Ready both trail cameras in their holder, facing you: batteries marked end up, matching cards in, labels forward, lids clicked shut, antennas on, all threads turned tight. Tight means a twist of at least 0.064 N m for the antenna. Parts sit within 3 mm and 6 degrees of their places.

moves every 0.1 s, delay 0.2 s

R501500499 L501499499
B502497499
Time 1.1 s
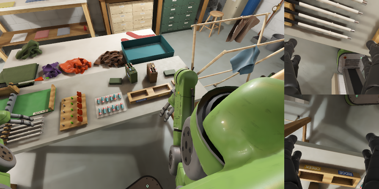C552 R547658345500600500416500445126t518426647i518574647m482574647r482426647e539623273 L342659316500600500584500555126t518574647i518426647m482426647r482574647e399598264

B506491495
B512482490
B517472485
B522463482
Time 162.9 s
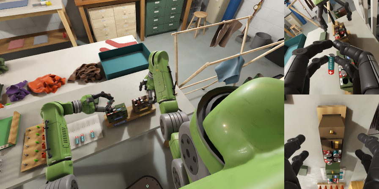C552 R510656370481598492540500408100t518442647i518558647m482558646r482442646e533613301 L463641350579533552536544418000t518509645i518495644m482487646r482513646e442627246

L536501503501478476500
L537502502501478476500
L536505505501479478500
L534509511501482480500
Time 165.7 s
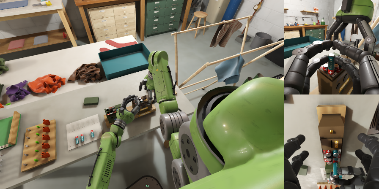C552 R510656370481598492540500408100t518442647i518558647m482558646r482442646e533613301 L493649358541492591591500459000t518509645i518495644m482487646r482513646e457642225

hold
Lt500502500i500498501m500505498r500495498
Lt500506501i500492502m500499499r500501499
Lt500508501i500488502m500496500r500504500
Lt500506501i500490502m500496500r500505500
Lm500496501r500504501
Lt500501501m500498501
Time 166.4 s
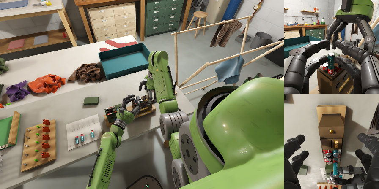C552 R510656370481598492540500408100t518442647i518558647m482558646r482442646e533613301 L493649358541492591591500459013t518515646i518487646m482485646r482515646e457642225

hold
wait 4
L498499497
L493499490500502501500
L486498483501504504500
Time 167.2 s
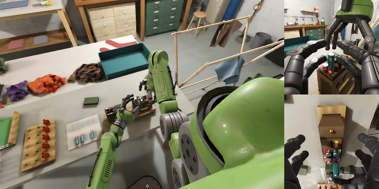C552 R510656370481598492540500408100t518442647i518558647m482558646r482442646e533613301 L493649358541492591591500459018t518517647i518483646m482482647r482518647e457642225

L476495485502510512500
L469494492501516520500
L465497496500519523500
R497502498500500499500 L464497497499520523500
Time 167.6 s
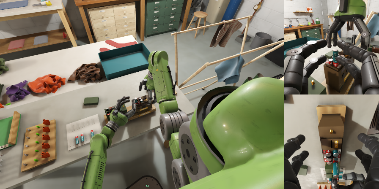C551 R510656370481598492540500408100t518442647i518558647m482558646r482442646e533613301 L485648353552496585585512449018t518517647i518483646m482482647r482518647e455641222

R480514489503500494500 L465496497499520524500
R462526479505500488500 L465495496500520524500
R459532477506500487500 L465494495501520524500
R468530482505500490500 L465493495500520524500
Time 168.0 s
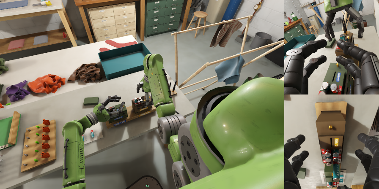C552 R504661367487599494540500408100t518442647i518558647m482558646r482442646e531615298 L471647350572519567558537427018t518517647i518483646m482482647r482518647e449636232

R483519489503500495500 L466493496500520524500
L467493497500520524500
R501500499 L469494497500520524500
L471495496500520524500
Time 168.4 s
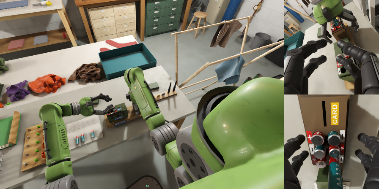C552 R494671361500600500539500408100t518442647i518558647m482558646r482442646e526623292 L456646348577545545518552416018t518517647i518483646m482482647r482518647e440628248

L472499493500520524500
R500499499 L474504491500520524500
L478512488501520524500
L483519485501520524500
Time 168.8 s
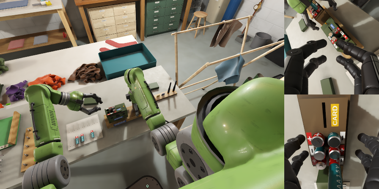C552 R493671361500600500539500408100t518442647i518558647m482558646r482442646e526623292 L442647345566571523475550417018t518517647i518483646m482482647r482518647e433616260

L487528481500520524500
L491534478500519524500
L493537477500519523500
L493539476500519523500
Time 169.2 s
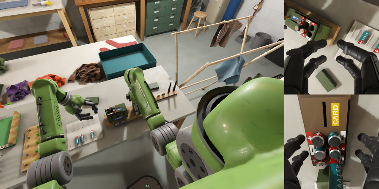C552 R494671361500600500540500408100t518442647i518558647m482558646r482442646e526623292 L434658338541591507436534432018t518517647i518483646m482482647r482518647e435615263

L492539476500519524500
L493536478500518522500
L496522486500512514500
hold
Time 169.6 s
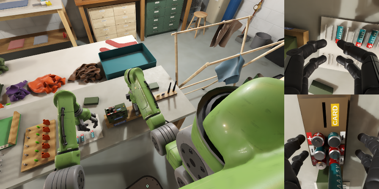C552 R493671361500600500540500408100t518442647i518558647m482558646r482442646e526623292 L429675328508600500411507454018t518517647i518483646m482482647r482518647e443627256

hold
hold
hold
hold
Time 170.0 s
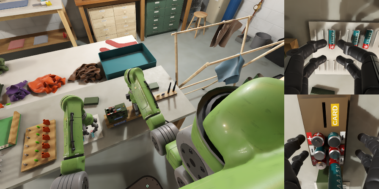C552 R493671361500600500540500408100t518442647i518558647m482558646r482442646e526623292 L428679326500600499408499461018t518517647i518483646m482482647r482518647e446631252

L500500499
hold
hold
hold
R500504499 L504504491501498500500t500494500i500505500m500506500r500495500
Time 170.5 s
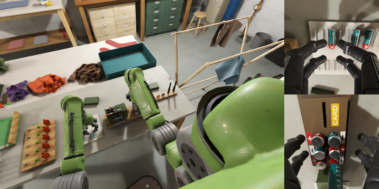C552 R493671361500600500540500408100t518442647i518558647m482558646r482442646e526623292 L428679326500600499408500461018t518517647i518483646m482482647r482518647e446631252

R500508499 L508509483501497500500
R501508499 L509511481500497500500t500494500m500506500r500495500
R500509498 L507510483500497500500t500499499i500501499m500502499r500498499
R500514498 L504511489t500495498i500506498m500507497r500493497
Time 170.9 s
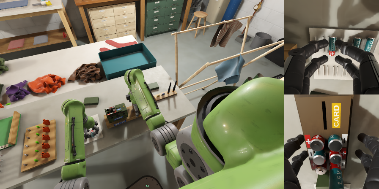C552 R493673361500600500540500408100t518442647i518558647m482558646r482442646e526624292 L431682321500600500409500458009t518512647i518487647m482487647r482514647e447633248

R501520498 L502511495500499500500t500499500i500502500m500502500r500497500
R502526498 L504507493t500498499i500502499m500503499r500497499
R501527497 L507503488t500496499i500505498m500506498r500495498
R502520496 L508502484e504508485
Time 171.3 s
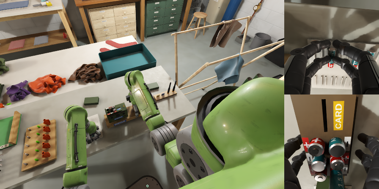C551 R493677363499600501539501408100t518442647i518558647m482558646r482442646e525625294 L432686318500600501410500456003t518509646i518490646m482491646r482510646e448636244

L508502484t500497499e504507485
R502513497498500499500 L505501490e502504491
Lt500504502i500497503m500498502r500501502e500501497
Lm500497502
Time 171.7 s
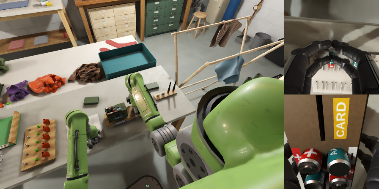C551 R493680363499600501539501408100t518442647i518558647m482558646r482442646e525627293 L435686312499600501410500456000t518506645i518493644m482492645r482510645e450638238

Lt500503501i500498502
R501506497 Lt500504500i500496500m500494501r500503501
R501488497 Lt500506500i500494500m500491501r500507501
R501466498 Li500494500m500491501r500508500
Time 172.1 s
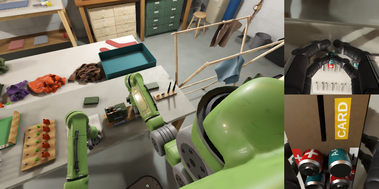C551 R493680363500600501539501408100t518442647i518558647m482558646r482442646e525626293 L435685312500600501410500456004t518510647i518490647m482490647r482511647e450638237

R500450499 L500500499
R500447498 Lm500500499r500501500
R497450502 L502501494500501500500r500499500
R491456509 L502504491500502500500
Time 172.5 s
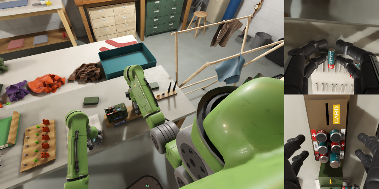C552 R493665361500600500539500408100t518442647i518558647m482558646r482442646e525621292 L436686311500600500410500456015t518516647i518484647m482481648r482518647e451638236

R480476521 L501504494m500502500r500499499
R473495529
R480502521 L500501500m500501500
R493501508
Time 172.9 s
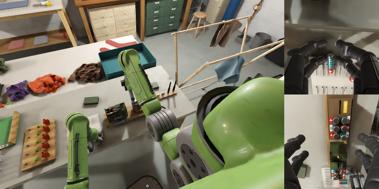C551 R487651369500600499540499408100t518442647i518558647m482558646r482442646e521610301 L436687309500600500410500457016t518516647i518484647m482483647r482516647e451639235

hold
hold
Lm500499501r500500501
hold
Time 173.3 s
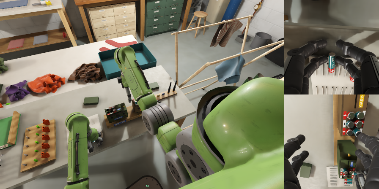C552 R484651372500600499540499408100t518442647i518558647m482558646r482442646e518609306 L436687309500600500410500457016t518516647i518484647m482485646r482516646e451639234

L499501500
R500501500 Lm500498501
L500502499
hold
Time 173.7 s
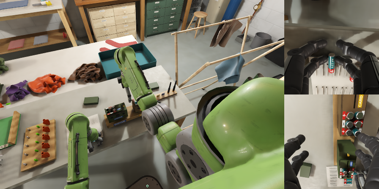C552 R484651372500600500540500408100t518442647i518558647m482558646r482442646e517609306 L436687309500600500410500457016t518516647i518484647m482485646r482515647e451639234

hold
R500506499 Lt500499500i500502500m500501500r500499500
R500512499 Lt500495498i500507498m500506498r500494498
R500514499 Lt500493498i500509497m500508497r500491497
R500517498e501507497 Lt500494498i500508497m500508497
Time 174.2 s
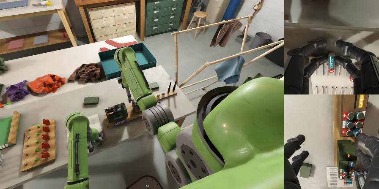C551 R484653372500600500540500408100t518442647i518558647m482558646r482442646e518610306 L436687309500600500410500457016t518516647i518484647m482485646r482515647e451639234

R500521498i500495502
R501525498i500492503 L500497501500500499500
R501522498i500488505 L500477507499497496500
R501512498i500484506 L500456516498494493500
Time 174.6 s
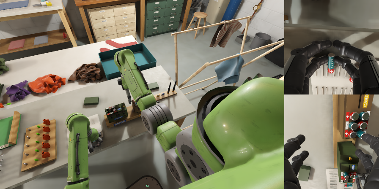C551 R484656373502600498539497408109t518442647i518567643m482558646r482442646e517611308 L436688310500600501410500457000t518509645i518493644m482487646r482513646e451639235

R502497496i500480507 L500451529497490488500m500507498
R501482494504500505500i500478506 L500454538496486483500
R493484484502500509500i500483504 L499455541495485481500
R486494470498500512500i500500499 L500455539496485481500
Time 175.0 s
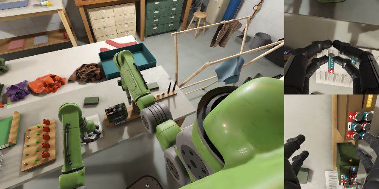C551 R484657372503600496540495408105t518442647i518563646m482558646r482442646e516610308 L436673316511599498414509449000t518509645i518493644m482487646r482513646e447631245

R483504461496500513500i500507498 L501456537496484480500
R483509462496501512500i500509498 L501459535496483480500
R489507476497500508500 L503467529496483479500
R496502491498500503500i500503499 L505478520496482477500
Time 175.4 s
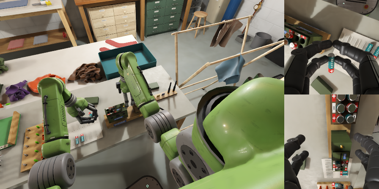C552 R478654361488599495540500408094t518442647i518552648m482558646r482442646e521614298 L437654334540592497434526430000t518509645i518493644m482487646r482513646e437610263

L508488511495481477500
R500500500 L509495504495481477500
Re499501502 L511498499495480477500e494510485
L512500495495481477500
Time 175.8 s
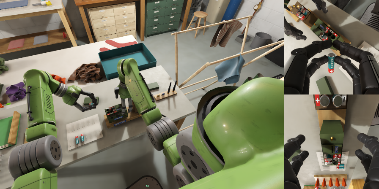C552 R475656355481598492539500408099t518442647i518557647m482558646r482442646e522618295 L440642344567574505466537413000t518509645i518493644m482487646r482513646e430600270

L512502494496481477500
L512503494496481477500
L513503495495482477500
L513503495495482476500
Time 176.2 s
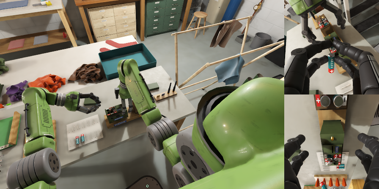C552 R476657355481598492539500408100t518442647i518558646m482558646r482442646e522619295 L446642344585548523506535406000t518509645i518493644m482487646r482513646e429608261

L513503495495481476500
L515503495495481477500
L519507499496484479500
L521512503497486482500
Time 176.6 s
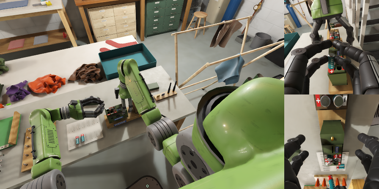C552 R475657355481598491539500408100t518442647i518558646m482558646r482442646e522619295 L451643343587520546543518411000t518509645i518493644m482487646r482513646e435619248

L514509503498491490500
L505504500499497497500
hold
hold
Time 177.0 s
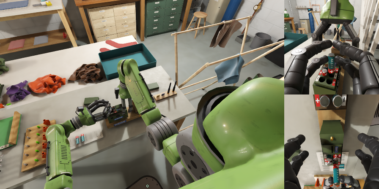C551 R475657356481598492539500408100t518442647i518558646m482558646r482442646e522619296 L458646345578502562562500422000t518509645i518493644m482487646r482513646e442625239

hold
hold
R501498498 L502498498
L502498498
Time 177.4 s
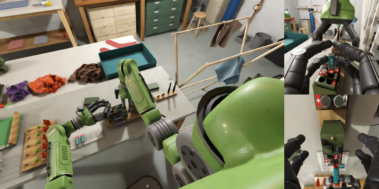C552 R475657355481598492539500408100t518442647i518558646m482558646r482442646e522619296 L458646345578502562562500422000t518509645i518493644m482487646r482513646e442626238

R501499499
hold
L500499499
hold
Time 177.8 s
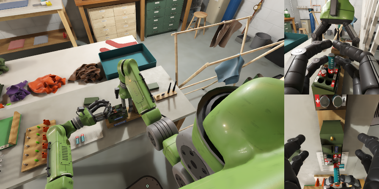C552 R476657355481598492539500408100t518442647i518558646m482558646r482442646e522619296 L458645344578502562562500422000t518509645i518493644m482487646r482513646e442626238

L500500499
L500503499
L500505498
L500505498500500499500
L500504499
L500503500
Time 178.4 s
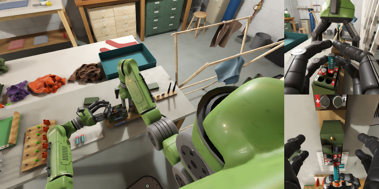C552 R476657355481598492539500408100t518442647i518558646m482558646r482442646e522619296 L458647344578502562562500422000t518509645i518493644m482487646r482513646e442626238

L500503499
L500504498
hold
L501500499
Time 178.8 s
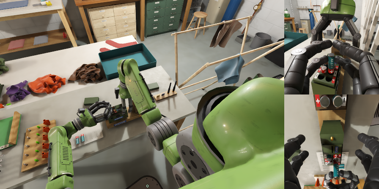C552 R476657355481598492539500408100t518442647i518558646m482558646r482442646e522619296 L458649344578501562562500422000t518509645i518493644m482487646r482513646e442626239

hold
hold
hold
hold
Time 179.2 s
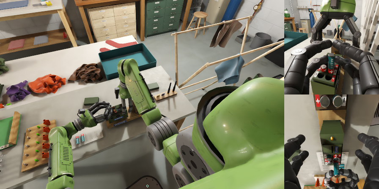C552 R476657355481598492539500408100t518442647i518558646m482558646r482442646e522619296 L458649344578501562562500422000t518509645i518493644m482487646r482513646e442626239

Lt500501500i500499500m500506498r500494498
L500500499t500504501i500495501m500502499r500498499
Lt500507501i500491502m500497500r500503500
Lt500508502i500490503m500496501r500505501
Li500493502m500496501
hold
Lm500499500
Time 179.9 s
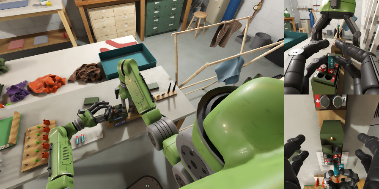C552 R476657355481598492539500408100t518442647i518558646m482558646r482442646e522619296 L458650344578501562562500422013t518515646i518486646m482485646r482515646e442627239

hold
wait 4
L496498496501501501500
L488497491501502503500
L484496491502506508500
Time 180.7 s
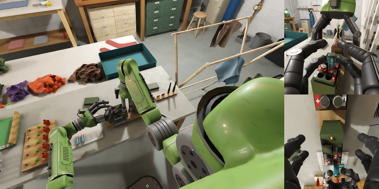C552 R476657355481598492539500408100t518442647i518558646m482558646r482442646e522619296 L458650344578501562562500422019t518518647i518483647m482483647r482518647e442627239

L485495497504513515500
L486494503505517521500
L488495505505519523500
L489495504505519523500
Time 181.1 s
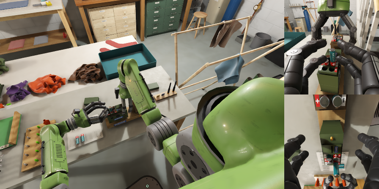C551 R475657356481598492539500408100t518442647i518558646m482558646r482442646e522619296 L452648342584509554553510416019t518518647i518483647m482483647r482518647e437624243

L489493503506519523500
L490493503506518522500
L490493503506518523500
L490494503505518523500
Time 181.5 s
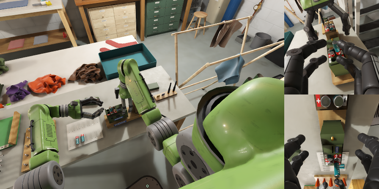C552 R476657355481598492539500408100t518442647i518558646m482558646r482442646e522619295 L447647343588536531520531407019t518518647i518483647m482483647r482518647e430614257

L490495503505518523500
L490497501505518523500
L489500498506518523500
L486506493506519522500
